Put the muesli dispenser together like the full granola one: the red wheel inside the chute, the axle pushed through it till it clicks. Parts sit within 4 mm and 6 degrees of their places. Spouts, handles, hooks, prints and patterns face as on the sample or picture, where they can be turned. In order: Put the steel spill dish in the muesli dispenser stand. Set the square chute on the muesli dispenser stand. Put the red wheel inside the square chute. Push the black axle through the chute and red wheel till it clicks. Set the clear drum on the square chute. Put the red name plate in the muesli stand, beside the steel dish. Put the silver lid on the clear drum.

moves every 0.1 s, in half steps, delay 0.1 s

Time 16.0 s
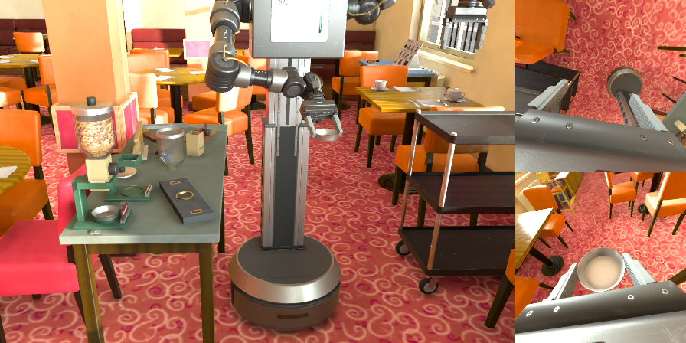C522 R557604583520553418403500476078e472561612 L669543623500600500400500491110e675454687

B576500499
B573500500
B571500500
B568500500
R499498504 B563500499
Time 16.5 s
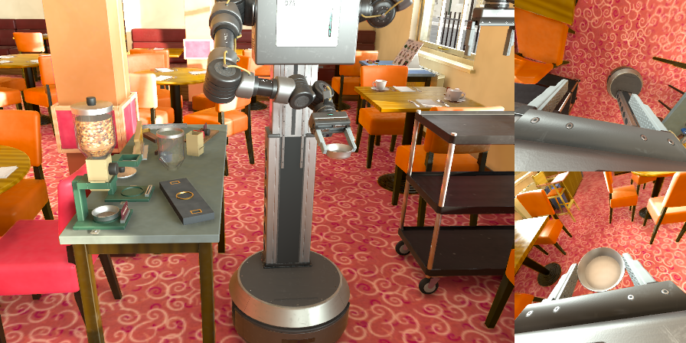C522 R561605545520553418403500476078e476561574 L672543585500600500400500491110e679454649

B559500499
B552500500
B546500500
B539500500
B532500499
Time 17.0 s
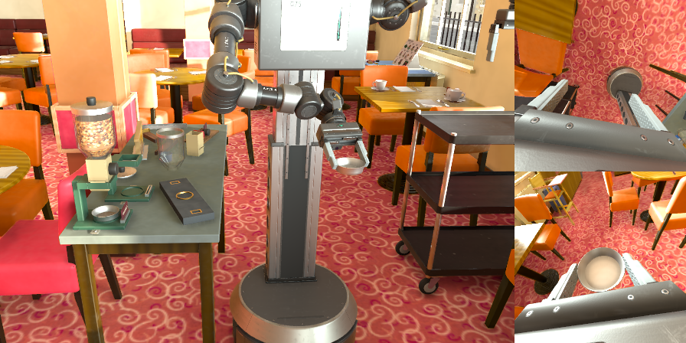C522 R563605517520553418403500476078e478561545 L674543557500600500400500491110e681454620

B524500500
B515500500
B508500500
B502500497
B500500491
